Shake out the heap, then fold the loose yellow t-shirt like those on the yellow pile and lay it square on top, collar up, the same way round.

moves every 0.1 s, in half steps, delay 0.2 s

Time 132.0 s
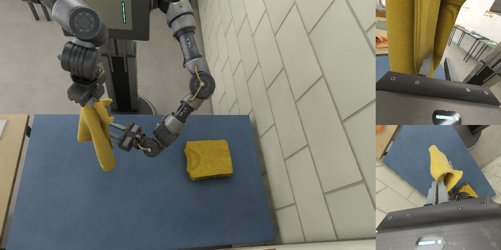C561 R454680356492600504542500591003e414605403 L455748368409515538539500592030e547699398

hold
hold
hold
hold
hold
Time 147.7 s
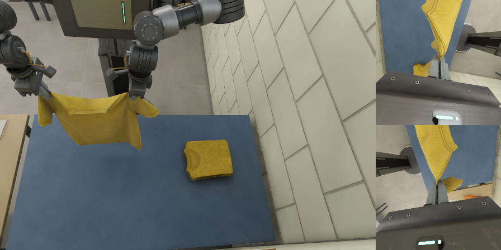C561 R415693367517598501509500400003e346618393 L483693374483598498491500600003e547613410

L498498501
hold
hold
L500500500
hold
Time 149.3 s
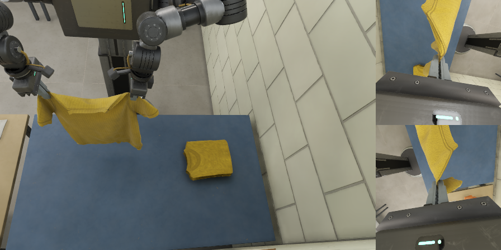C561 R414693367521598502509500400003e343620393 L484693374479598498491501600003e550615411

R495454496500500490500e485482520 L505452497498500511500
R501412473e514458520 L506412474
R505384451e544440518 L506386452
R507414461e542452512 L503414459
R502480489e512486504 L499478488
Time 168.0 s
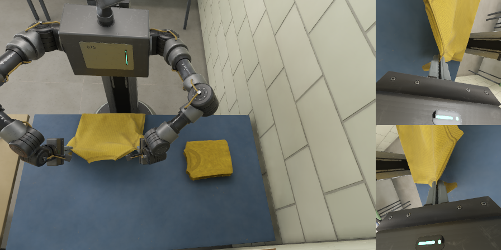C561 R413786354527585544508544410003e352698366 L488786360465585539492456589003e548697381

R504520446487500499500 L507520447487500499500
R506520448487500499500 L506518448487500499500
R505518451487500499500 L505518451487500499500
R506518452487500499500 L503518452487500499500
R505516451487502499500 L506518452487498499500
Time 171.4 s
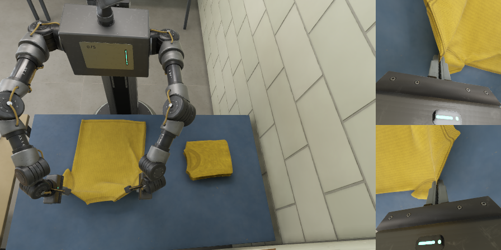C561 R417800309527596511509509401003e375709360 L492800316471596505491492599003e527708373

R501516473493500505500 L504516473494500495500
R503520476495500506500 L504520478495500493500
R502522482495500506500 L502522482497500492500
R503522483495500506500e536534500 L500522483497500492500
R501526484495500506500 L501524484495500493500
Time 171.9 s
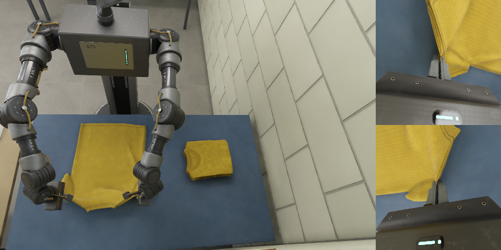C561 R417804302523597505509503400003e384714359 L493804309476597501491497600003e517716372

R503530486496500508500 L501530484497500492500
R498532487496500508500 L504534485497500492500
R500534490498500508500 L500536490499500491500
R500536493498500508500 L501536494497500492500
R502528496 L499526498498500494500e476536507
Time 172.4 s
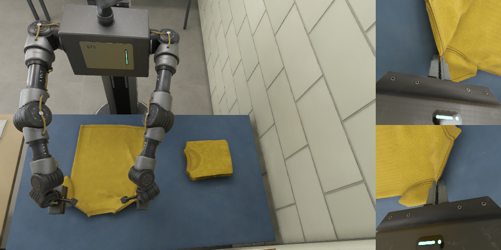C561 R417812299517598502509501400003e393723360 L494812305483598499491499600003e508725372

Le484520501
hold
hold
hold
hold
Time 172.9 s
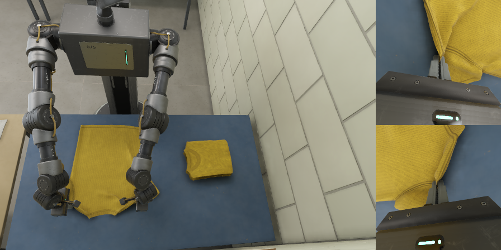C561 R417816298514599502509500400003e399730362 L493816305486599499491500600003e503732373

hold
R500500500500500500511 L500500500500500500511
hold
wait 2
R500500500500500500514 L500500500500500500514
hold
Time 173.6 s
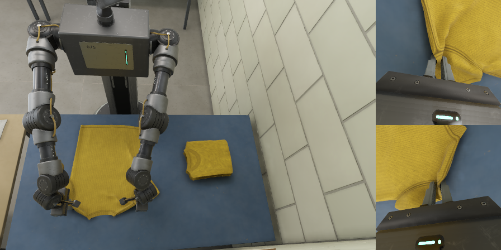C561 R417816298514599502509500400014e399730362 L493816305486599499491500600014e503732373

hold
R498494501 L501494502
R499484503 L503486501
R498470504 L503472501
R497460507 L501462504
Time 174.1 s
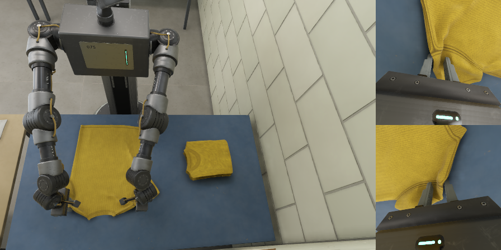C561 R417816298514599502509501400028e399730362 L493816305486599499491500600028e503732373

R497450507 L502452506
R496446508 L503446508
R496446508 L504446509
R494450509500500500503 L502446511500500500503
R494456509501504502500 L502450513502494499500
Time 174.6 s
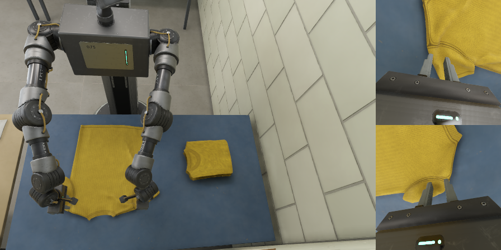C561 R417806299514599502509500400028e393719360 L494806306486599498491500600028e507722372

R492460510499508503506 L503454515503488498506
R493464512501512504500 L501458519503482498500
R492464513501514504503 L503458522502480496503
R494466516502514503500 L502456528502480496500
R493464515501514502503 L503456532502480496503
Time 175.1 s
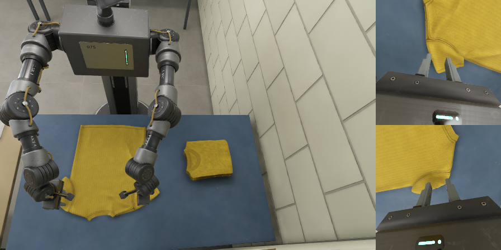C561 R415794301513599500504500400034e386708360 L495794309487599499483499599034e514710372

R492466517502512503500 L499456537503480498500
R489466520501512504500 L499456542503480498503e549460515
R490468521501514504500 L499456544501480497500e547456516
R491466523501514504505 L499456549502480496503e542452519
R490468524501514504500 L497458556503480498500e538454520
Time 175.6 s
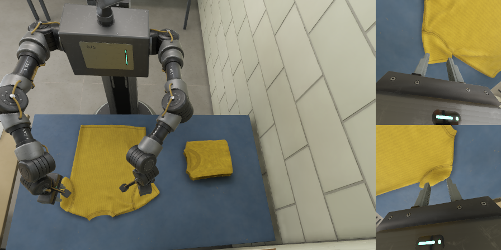C561 R413786305509600500492501400040e381701361 L495783317491600498466499594043e526700374

R488468525499512503503 L499458559503480498503e537454523
R486470526502514503500 L498456562502480496500e535448527
R489470527502514503503 L496456566502480496500e528446527
R489472530502514503500e475470510 L496456568503480498500e526450528
R487472531499512503503e475462512 L498458572503480498506e526448531
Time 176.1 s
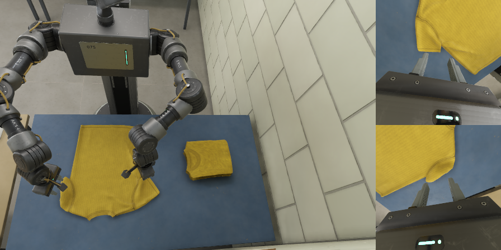C561 R410778311506600499480501402048e373694362 L495772331494600498450499586049e536688380

R487472531501512504500e476464514 L496456575503480498500e523450533
R487474533501512504503e476474511 L494456579503480498500e524456532
R485476535502514503500e475474512 L495456581503480498500e519450535
R487476533502514503503e477466516 L494456584503480498505e514446539
R486478536502514503500e480468516 L495456588502480496500e514454539
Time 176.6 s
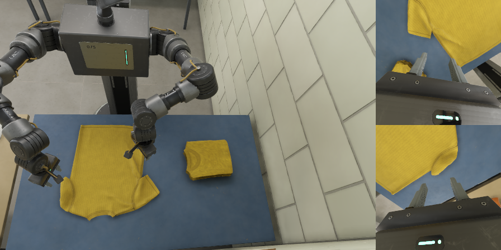C561 R408771319503600499469500405057e367687365 L494761350497600498435499576055e543675388

R485478539501514504500 L494458591503480498500e516462535
R490482528 L496470566503486498500e511474524
R496492512 L499486530
hold
hold
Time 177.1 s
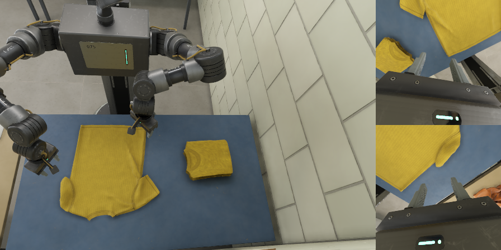C561 R404765328500600500458500409060e361680369 L493750371500600499424501564060e548664396

hold
hold
R499498503
R499498503 L498498501
hold
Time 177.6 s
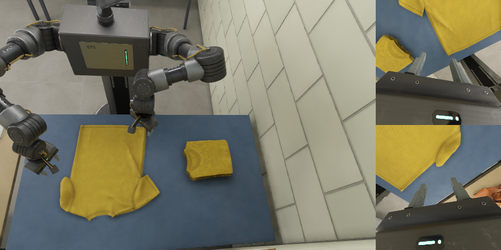C561 R404765328500600500458500409060e361680369 L493750371500600500423500564060e548664397

L498500501
hold
hold
hold
R498514497501488494500
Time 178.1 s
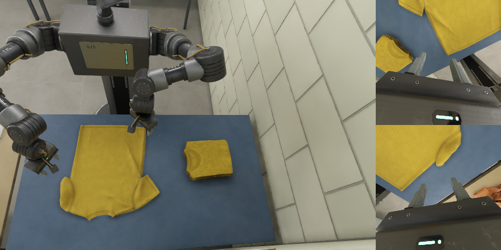C561 R404765328500600500458500409060e361680369 L493750371500600500423500564060e547664397

R494528492502474489497
R490538490503466486500
R490538490501464484500
R493536490501464484500
R492536491501466484500
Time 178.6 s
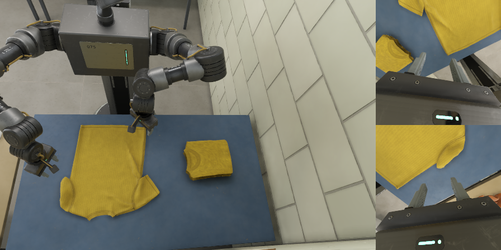C561 R403770327506600502472503404057e358683369 L493750371500600500423500564060e547664397

R492534491501466484500
R492536491503466486500
R490536490503466486497
R492536491503466486500
R492534491501466484500
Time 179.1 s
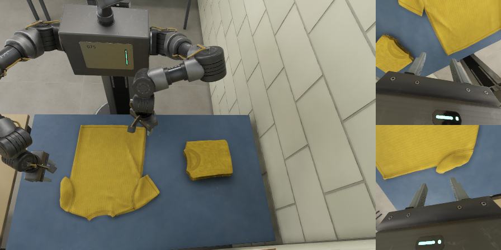C561 R401778325517598506501506400057e353690368 L493750371500600500423500564060e547664397

R492534491500464486500
R490536492500464486500
R490536492503466486497
R492536491503466486500e518540488
R492536491503466486500e521546485
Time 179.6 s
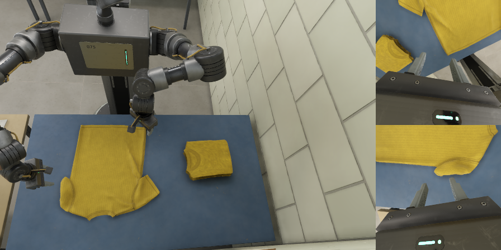C561 R399788322526595515535505406054e354697366 L493750371500600500423500564060e547664397

R491536494501466484500e529544490
R490532492503468486500e537538487 L500498500
R495520496502478492500
R499508498
hold
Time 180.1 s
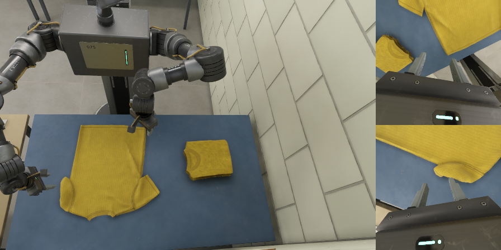C561 R396796321532591525559502419051e360707362 L493750371500600500423500564060e547664397

hold
hold
hold
hold
R501500497
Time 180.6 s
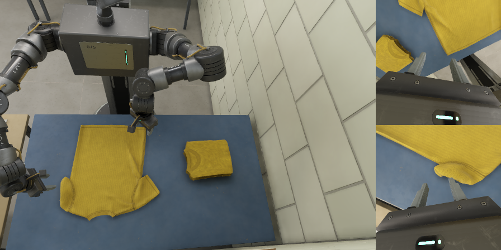C561 R396798320532590528564501423051e362709362 L493750371500600500423500564060e547664397

hold
hold
hold
R505502507498514504500
R508502512497528507500
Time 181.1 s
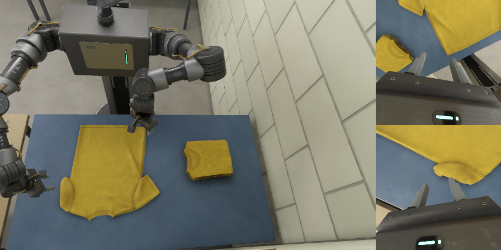C561 R396798320532590528564501423051e363709362 L493750371500600500423500564060e547664397

R509502513497534509500
R509504513498534508500
R511506512498534508500
R511508512498536508500
R510508510498534511500
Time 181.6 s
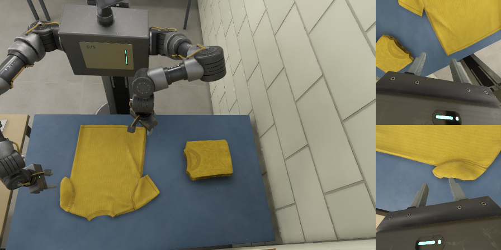C561 R398799322532593518544502410051e353709364 L493750371500600500423500564060e547664397

R507510510498534511500
R507512510498534508500
R508514509498536508500
R507514507498534508500
R505514504497534509500
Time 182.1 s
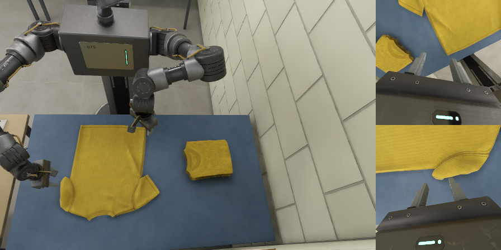C561 R400802325528596507514504401051e347712366 L493750371500600500423500564060e547664397

R505514504497534509500
R505516504497536509500
R505516504500534510500
R504518502498532508500
R507524500499520506500
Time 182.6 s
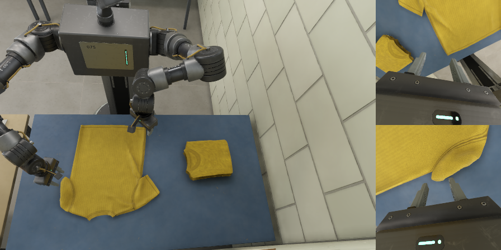C561 R402805326521598498486501401051e345715366 L493750371500600500423500564060e547664397

R506530501499508503500
R506536501e512518497
R506540501e512518497
R506534501
R503524501
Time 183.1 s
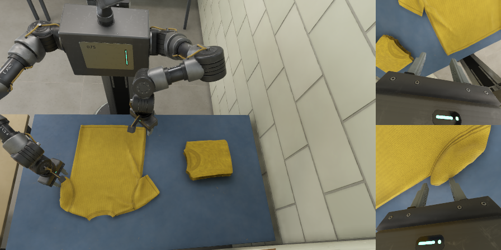C561 R403813326517599495471500404051e348719365 L493750371500600500423500564060e547664397

R500512500
hold
hold
R500504500500500500491
hold
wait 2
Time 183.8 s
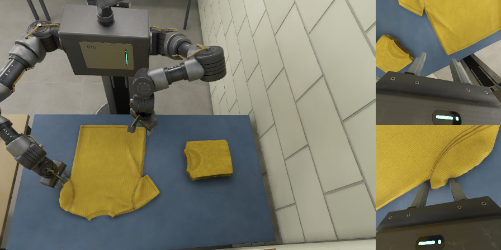C561 R404817326517598495471500404051e350722365 L493750371500600500423500564060e547664397

R500504500500500500489
hold
hold
hold
R500504500500500500490
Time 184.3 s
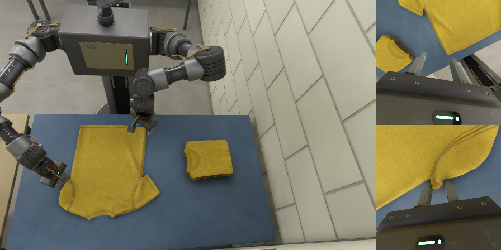C561 R404817326517598495471500404031e350722365 L493750372500600500423500564060e547664397

hold
R499504498500500500497
hold
R499504498500500500490
hold
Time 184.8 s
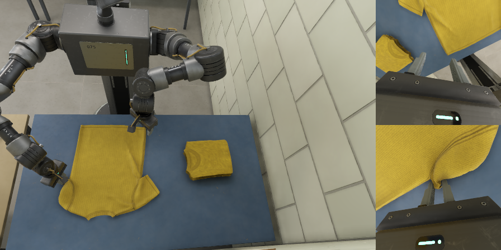C561 R404817326516599495471500404019e350722365 L493750372500600500423500564060e547664397

hold
hold
R500504500500500500495
R500504500500500500495
hold
hold
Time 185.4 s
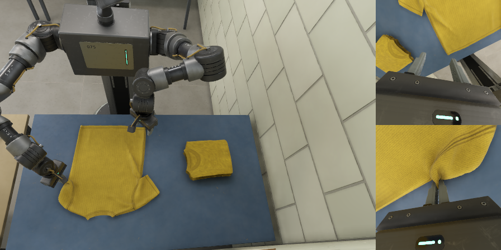C561 R404817326516599495471500404004e350722365 L493750372500600500423500564060e547664397

hold
R500504500500500500490
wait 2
R500492500501498502500
R503480501502498506500
R504470499503496508500
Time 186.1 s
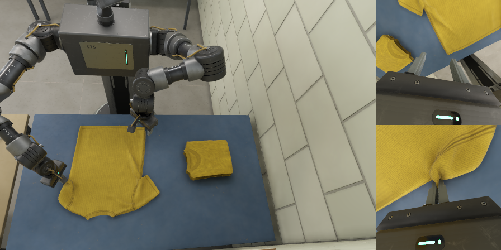C561 R404817326516599495471500404004e350722365 L493750372500600500423500564060e547664397

R506466501503496508500
R503466501503496508500
R502468503501498509500
R503470501501498509500
R503470501503496508500
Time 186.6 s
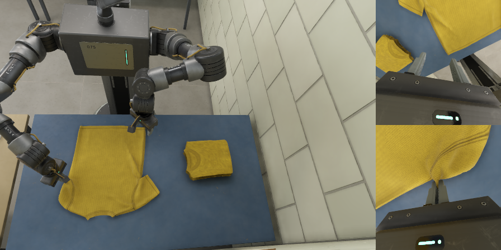C561 R405810326510599497474500403004e353717364 L493750371500600500423500564060e547664397

R503468501503496508500
R504470502503496508500
R502470503503496508500
R501472502501496509500
R503482501502498506500
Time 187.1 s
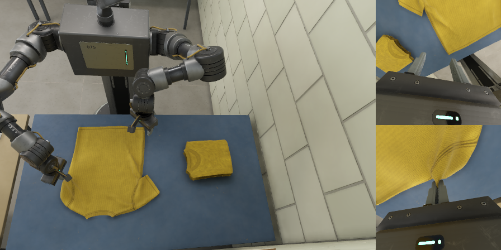C561 R405803327504600499476500403004e358711362 L493750371500600500423500564060e547664397

R500492500
hold
hold
hold
hold
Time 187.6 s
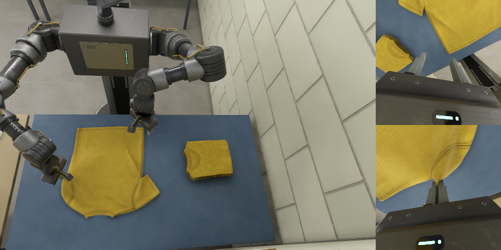C561 R405799327500600501478501403004e361708362 L493750371500600500423500564060e547664397

R516500501491498501500
R531502503485496503500
R539502505482496502500e518492498
R537502504482496502500
R534504503481496504500
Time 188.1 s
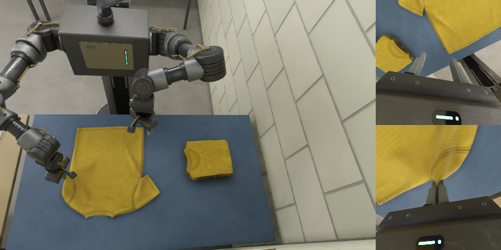C561 R409799327499600494479494402004e362708362 L493750371500600500423500564060e547664397

R531506503481496504500
R527506501482496502500
R522508500482498502500
R520510501
R518512502496498501500
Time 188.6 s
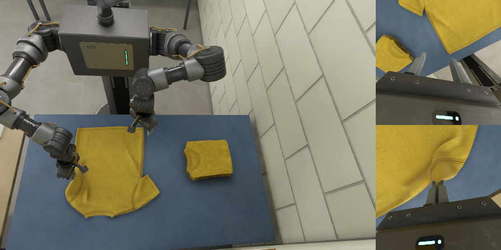C561 R417800327496598478483478404004e367708361 L493750371500600500423500564060e547664397

R518516502
R518520502
R516524501
R513528501
R510530500
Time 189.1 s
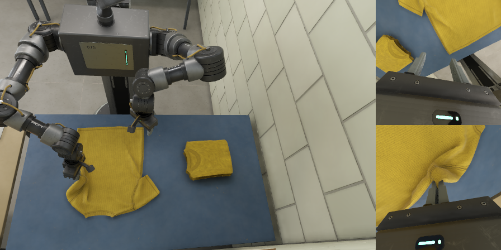C561 R421804328496597475484475405004e372711360 L493750371500600500423500564060e547664397

R508530502
R504520502
hold
hold
hold
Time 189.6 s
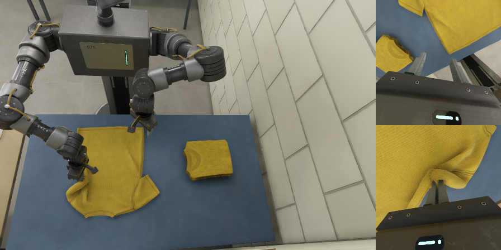C561 R424811328496597475484475405004e375716360 L493750371500600500423500564060e547664397

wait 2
R507500500
R516502501
R518502502
R513502501498500501511
hold
R501500502
